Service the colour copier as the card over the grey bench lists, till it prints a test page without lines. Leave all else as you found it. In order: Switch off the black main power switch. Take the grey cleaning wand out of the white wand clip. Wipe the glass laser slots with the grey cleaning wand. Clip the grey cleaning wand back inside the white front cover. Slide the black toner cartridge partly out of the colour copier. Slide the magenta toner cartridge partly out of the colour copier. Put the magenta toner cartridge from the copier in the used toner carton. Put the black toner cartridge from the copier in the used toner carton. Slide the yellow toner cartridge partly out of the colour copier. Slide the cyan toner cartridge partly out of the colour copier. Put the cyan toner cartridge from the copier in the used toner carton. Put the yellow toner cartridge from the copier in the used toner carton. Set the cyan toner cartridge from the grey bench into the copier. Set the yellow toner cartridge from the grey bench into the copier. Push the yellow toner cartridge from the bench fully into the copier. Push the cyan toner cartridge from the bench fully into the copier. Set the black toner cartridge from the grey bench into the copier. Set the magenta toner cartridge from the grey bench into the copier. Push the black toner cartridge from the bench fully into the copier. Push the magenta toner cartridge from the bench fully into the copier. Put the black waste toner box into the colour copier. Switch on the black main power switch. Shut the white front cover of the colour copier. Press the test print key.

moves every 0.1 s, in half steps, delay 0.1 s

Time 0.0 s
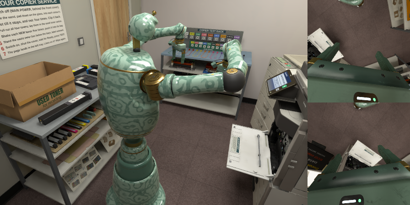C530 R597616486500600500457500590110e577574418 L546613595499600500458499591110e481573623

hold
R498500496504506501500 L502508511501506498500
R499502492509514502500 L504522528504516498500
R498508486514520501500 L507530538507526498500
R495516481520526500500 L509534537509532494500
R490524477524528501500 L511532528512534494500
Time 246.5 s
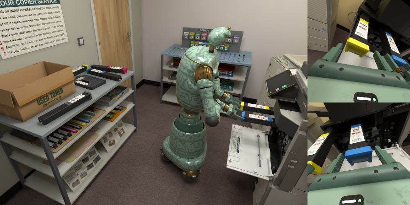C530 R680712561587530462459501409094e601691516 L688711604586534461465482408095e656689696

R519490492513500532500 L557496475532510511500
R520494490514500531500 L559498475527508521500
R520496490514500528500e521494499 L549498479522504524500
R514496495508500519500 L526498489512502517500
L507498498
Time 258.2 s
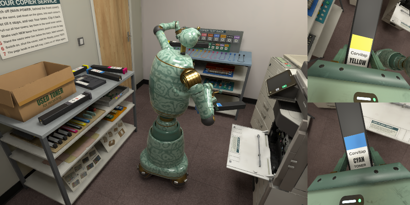C530 R629713592546588509518501402062e595693521 L574623759546588491482499402062e505578705

B454468572
L500494497 B457470567
B461473560
R501496498 B465476554
B471480546
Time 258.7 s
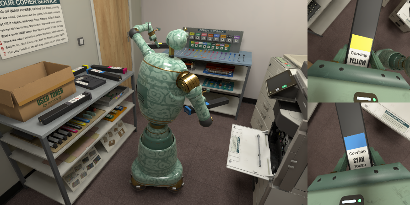C530 R605713595542588521543501410062e591693518 L508623742547588503509499400062e456578672

B476484537
B481488528
B487491520
B493496510
B496500505
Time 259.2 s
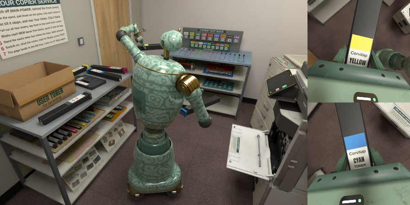C530 R593713594539588526555501416062e590693516 L478623727546588510522499402062e435578651

B494503507
B489505515
B482507524
B476508532
B470510539
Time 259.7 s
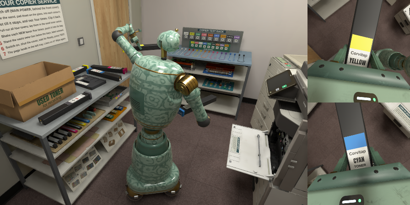C530 R586713597537588528559501419062e586693519 L465623724545589512527499404062e425578646

B466512544
B461514550
B456515556
B453516560
B450517565
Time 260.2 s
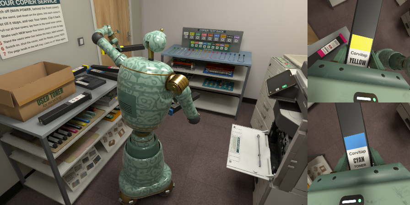C530 R556713605532588534572501431062e570693528 L414623708542589519544499410062e389578624

B448518568
B447518568
B446518570
B445518571
B446517569
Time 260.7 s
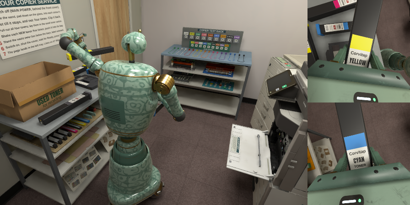C530 R511713606522588541588501452062e544693535 L348623669536589530565499424062e345578582

B448517567
B450517565
B452516562
B456515557
B459514553
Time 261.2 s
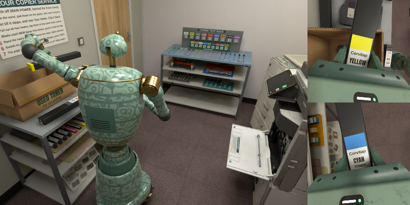C530 R468713596511588545597500475062e519693536 L294623616527588538582499443062e314578531

B464513546
B469511540
B475509534
B480508527
B486506518
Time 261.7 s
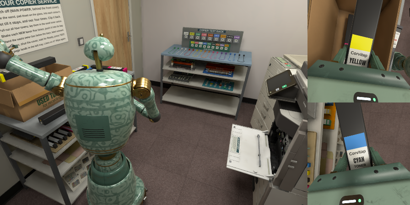C530 R442713583503588547600500492062e502693533 L267623573521588542591499458062e301578493

B492503510
hold
hold
hold
hold
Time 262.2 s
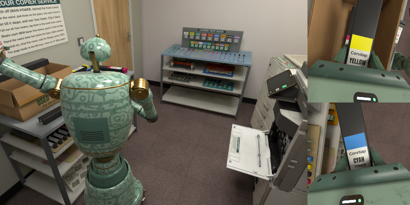C530 R437713580501588547600501496062e498693531 L262623564519588543592499461062e299578484

hold
hold
hold
R521518496500506500500 L492506524
R545540494499512502500 L484520551501502498500
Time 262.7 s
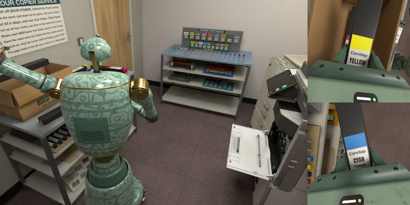C530 R437713580502588547600501495062e498693531 L262623564519588543592499461062e299578484

R566554495500514503500 L480542570
R582556495503512502500 L481558571502502501500
R593546490507508500500 L487578548
R600530491511504498500 L493594520
R605514494514500498500 L498604503
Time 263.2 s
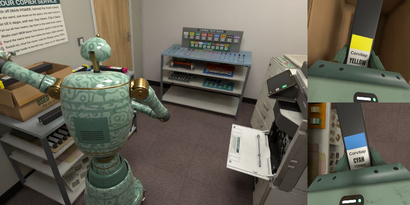C530 R458727578505587548599502485062e519687526 L257640580519589542592499460062e291586499

R606502495514494498500 L501604498
R605488494516492499500 L501604498
R605476494517490498500 L501602498
R599466495515490496500 L502582497
R599458495514488498500 L502558497
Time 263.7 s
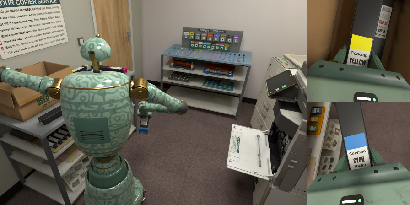C530 R486726577502580560600502494062e546665515 L257670580520589542592499460062e286599499

R595452494514488501500 L500532497
R593446493513488500500 L500520497500502500513
R590438493511486498500 L500508500
R586436493510486500500
R582432495510488500500
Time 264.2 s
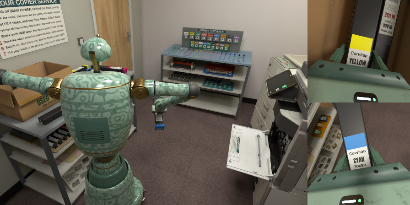C530 R511712576493573568600502509062e559629505 L257677580519589542591499459075e284604500

R580428493507488500500 L501496498
R576424492506488499500 L501472498
R576422490504488498500e476428429 L500446497
R573420490501490498500e475456413 L500422497
R571418489501490498500 L500410500
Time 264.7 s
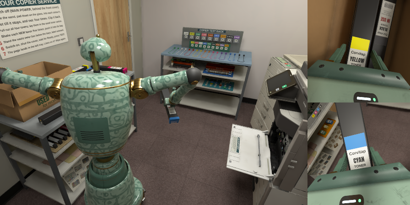C530 R532693573484571569598501522062e555600493 L257669580520589542591499459075e285601499

R568416489501490498500 L500404500
R566416490500492500500 L500406500
R563412490498492499500 L500406500
R560410490498492499500 L500406500
R557410491497494498500 L500406500
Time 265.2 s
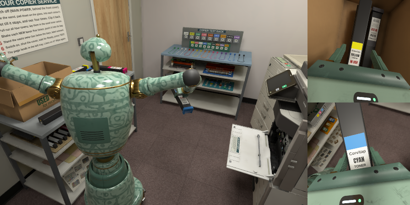C530 R551670569479574564595501531062e548594474 L257643580520589542591499459075e289591498

R556408490494494498500 L500410500
R556406490492494497500 L498428499
R553406490492496497500 L500450500
R551404489491496496500 L500474500
R551402489489496494500
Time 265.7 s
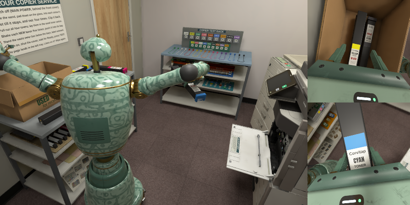C530 R566646566478581555593501536062e544587473 L257624580520589542591499459075e293583502

R550402488489496494500
R547408488489496494500
R536426492491498496500
R522448497495500496500
R513472500
